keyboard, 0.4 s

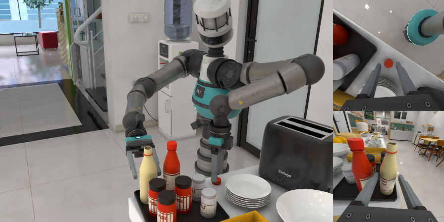R -56 489 836, 26 34 -91, -96 0 -27, 58. L 162 541 918, 0 100 0, 45 0 89, 44. Camera 575, 0 34 94, 100 0 0

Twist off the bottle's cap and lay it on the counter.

R> a16 r21 w57 L> r64
